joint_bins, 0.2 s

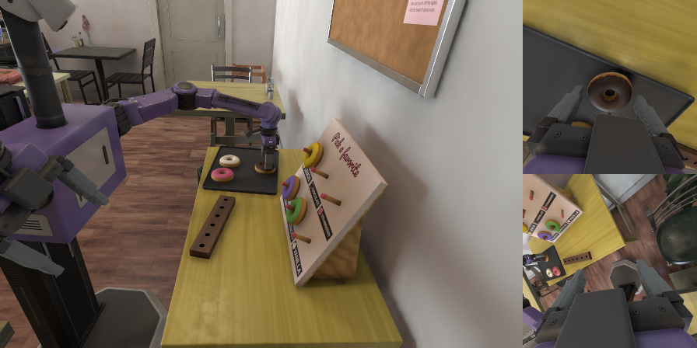R joints 152 93 83 112 1 -149 111, 339 -394 372, 36 32 -88, -20 -89 -40, 94. L joints 103 55 66 64 -48 -97 47, 589 461 53, 0 0 -100, 18 -98 0, 94. Torso joints 621. Camera 594 -702 658, -2 87 -50, 100 5 5

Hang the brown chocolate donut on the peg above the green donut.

128 128 128 128 128 128 128 255 127 129 127 129 127 130 135 255 128
